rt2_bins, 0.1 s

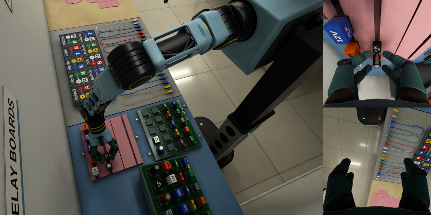R 460 84 1183, 0 0 -100, 0 100 0, 112, tips 19 -66 131, 19 66 131, -19 66 131, -19 -66 131. L 74 645 857, -49 11 -87, -20 -98 -1, 23, tips 19 19 131, 19 -20 131, -19 -20 131, -19 19 131. Base. Camera -223 670 1684, 39 -36 -85, -55 -83 10

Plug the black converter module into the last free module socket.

0 128 128 128 128 128 128 0 128 128 128 128 128 128 128 128 128 128 128 128 128 129 123 128 128 128 202 128 128 128 128 128 128 128 128 128 128 128 128 128 128 128
